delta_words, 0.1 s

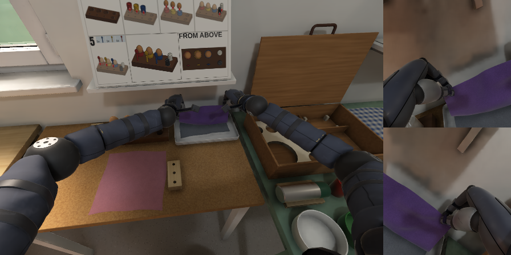R 158 501 626, -16 91 39, -22 -42 88, 0, tips 15 46 125, 16 58 127, 7 45 63, -10 43 56, -22 42 51. L -37 502 600, 25 86 44, 12 43 -90, 0, tips 16 -46 125, 16 -58 126, 6 -45 63, -10 -43 56, -22 -42 51. Base. Head -12 46. Camera 617, 0 72 69, 100 0 0

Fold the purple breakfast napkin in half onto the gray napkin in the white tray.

R down 1 near 2 tipaway 0t503524490i505474489m500500500r500500500l500500500 L down 2 near 2 tipnear 1t501476490i505525489m500500499r500500500l500500500
